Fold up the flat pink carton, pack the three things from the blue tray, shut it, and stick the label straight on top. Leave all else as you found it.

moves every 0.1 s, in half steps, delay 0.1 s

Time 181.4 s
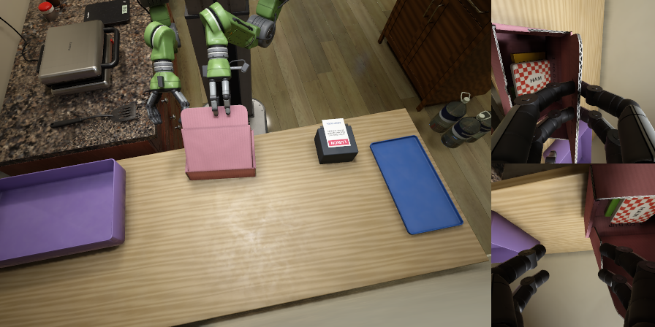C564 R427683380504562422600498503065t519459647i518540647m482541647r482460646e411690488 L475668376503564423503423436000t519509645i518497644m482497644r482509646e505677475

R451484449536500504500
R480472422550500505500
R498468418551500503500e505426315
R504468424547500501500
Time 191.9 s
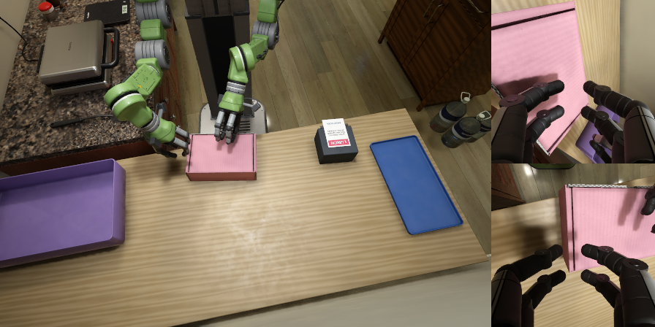C564 R438690356528596499596472500020t518481645i518517645m482517645r482483645e416659428 L475692367475565428479424439022t518519646i518481646m482481647r482519646e510684479

Ri500506502m500506502
Rr500497501 B500506508
B500518522
B499531538
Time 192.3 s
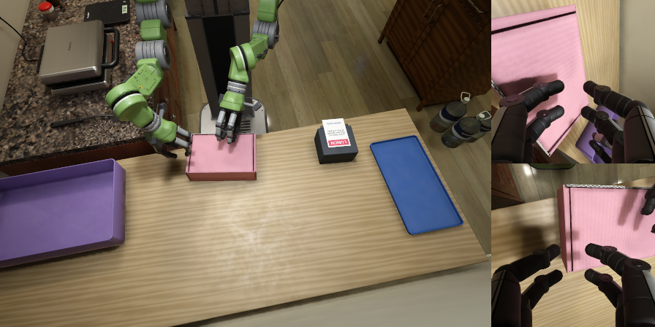C564 R441690355528596500596472501029t518477646i518523647m482523647r482478646e418659427 L477692367477565427480424439022t518519646i518481646m482481647r482519646e511685480

B498543552
B498551563
B498556568
B497555568
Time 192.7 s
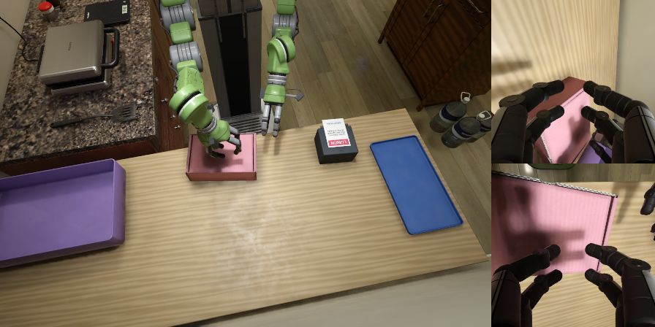C564 R485690356527596504595472517030t518477646i518523647m482523647r482477646e446659424 L519692374488564424490424436022t518519646i518481646m482481647r482519646e531685489

B497552564
B497544556
B498535545
B499522529
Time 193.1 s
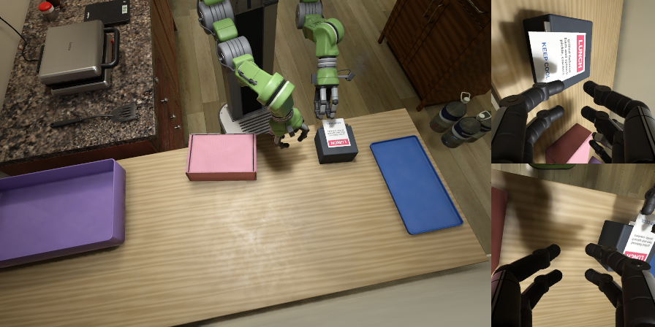C564 R533690366525596509590473534030t518477646i518523647m482523647r482477646e483659425 L563692390502564423502423436022t518519646i518481646m482481647r482519646e554685506

B500509512
hold
hold
hold
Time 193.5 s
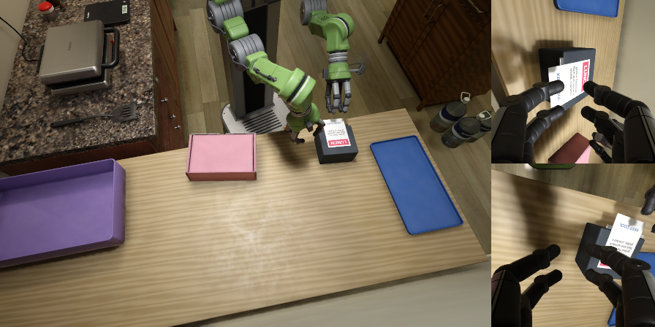C564 R540690369525596510589473537030t518477646i518523647m482523647r482477646e493659426 L570692393505564424504423436022t518519646i518481646m482481647r482519646e559684510

hold
hold
hold
hold
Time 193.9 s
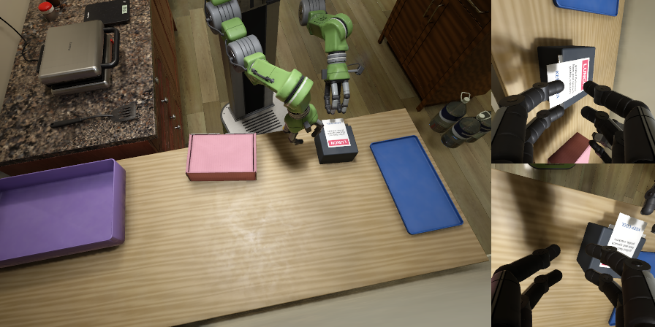C564 R541690369526596510589473537030t518477646i518523647m482523647r482477646e493659426 L570692393505564424504423436022t518519646i518481646m482481647r482519646e559685511

hold
hold
L495524504500498500500
L496550507500496500500
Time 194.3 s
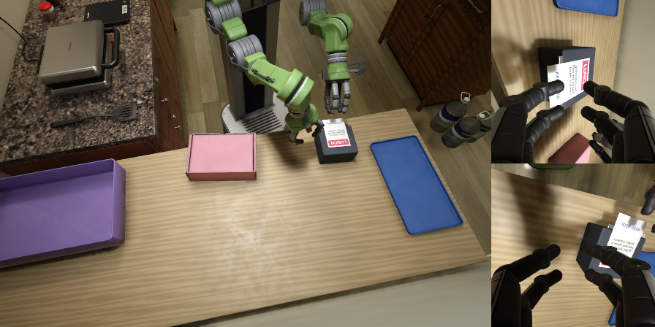C564 R540690368526596510589472537030t518477646i518523647m482523647r482477646e493659426 L570692393505564424504423436022t518519646i518481646m482481647r482519646e559685511

L498552503
L500538496
L502524485
L500512479
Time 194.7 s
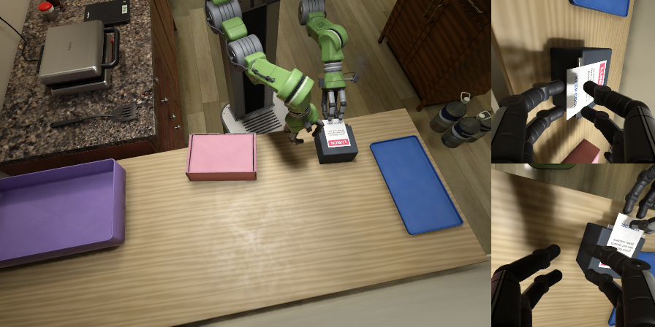C564 R540690369526596510589473537030t518477646i518523647m482523647r482477646e493659426 L569703393506565424505424436022t518519646i518481646m482481647r482519646e559686513

L501502487
L499500497
hold
hold
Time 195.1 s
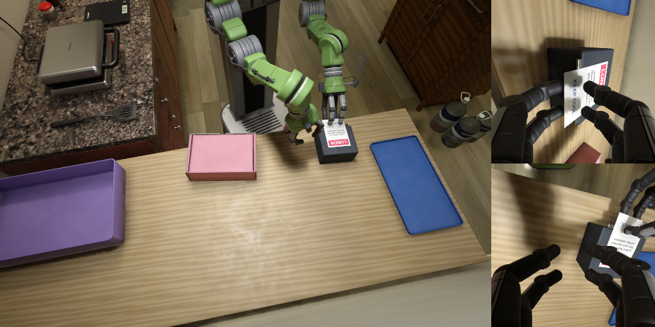C564 R540690368526596510589472537030t518477646i518523647m482523647r482477646e493659426 L569704390506565424505424436022t518519646i518481646m482481647r482519646e559687511

hold
hold
L502500501
hold
hold
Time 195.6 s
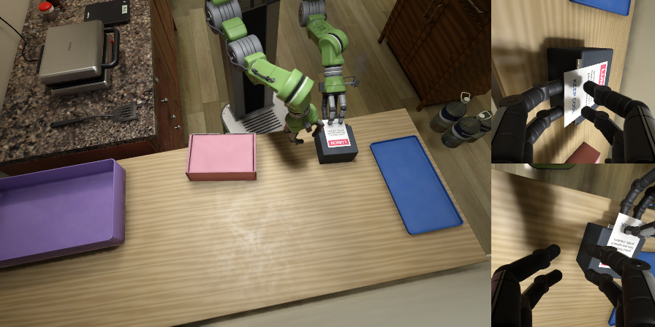C564 R540690369526596510589472537030t518477646i518523647m482523647r482477646e493659426 L570704390506565424505424436022t518519646i518481646m482481647r482519646e559687511

hold
L501492503t500496500i500504500m500505500r500495500
L499486502
L499484502t500496500i500505500m500506500
L500486500t500496500i500505500m500506500r500495500
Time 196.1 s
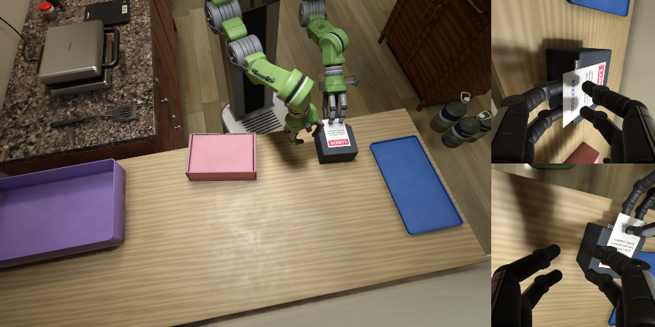C564 R540690369526596510589472537030t518477646i518523647m482523647r482477646e493659426 L570702390506564424505424436017t518517646i518483646m482484647r482516647e559686511

L500486500t500496500i500505500m500506500r500495500
L500484500t500496500i500505500m500506499r500495500
Lt500496500i500505500m500506499r500495500
L499494502t500496500i500505500m500505500r500495500
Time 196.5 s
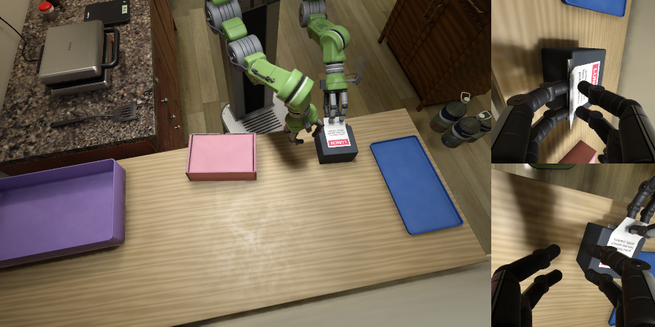C564 R540690369526596510589472537030t518477646i518523647m482523647r482477646e493659426 L570700390506564424505424436007t518512646i518489647m482490647r482510647e559686510

Lt500496500i500505500m500504500r500495500
Lt500496500i500504500r500499500
Lt500496500i500503500
L500496500t500498499i500505498m500506497r500494497
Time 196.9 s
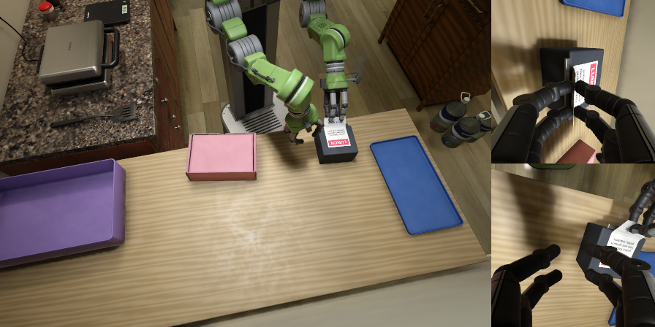C564 R540690369526596510589472537030t518477646i518523647m482523647r482477646e493659426 L570699390506564424505424436000t518508647i518493647m482493647r482508647e559686509

L499482497504500500500t500497498i500507496m500508496r500490496
L500468496507500499500r500491496
L499456497m500507497r500492497
L499450497
